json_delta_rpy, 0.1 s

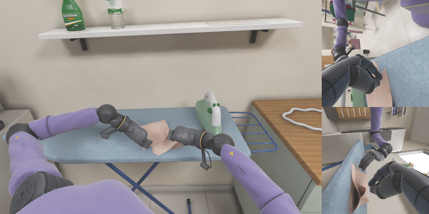R 558 252 942, 34 72 -61, -58 67 46, 0, tips 17 36 105, 26 44 107, 7 44 107. L 490 349 906, 64 11 -76, -5 99 11, 0, tips 17 -38 103, 26 -43 105, 7 -43 105. Camera 143 -130 1420, 58 63 -51, 72 -70 -5

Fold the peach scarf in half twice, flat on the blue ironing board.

{"left": {"position": {"x": -0.2, "y": 0.6, "z": 0.0}, "rotation": {"roll": -2.5, "pitch": 0.7, "yaw": 2.7}, "thumb": {"thumb_x": -0.9, "thumb_y": 5.4, "thumb_z": 4.2}, "index": {"index_x": 0.0, "index_y": -3.8, "index_z": 2.9}, "middle": {"middle_x": 0.0, "middle_y": -2.3, "middle_z": 1.4}}}
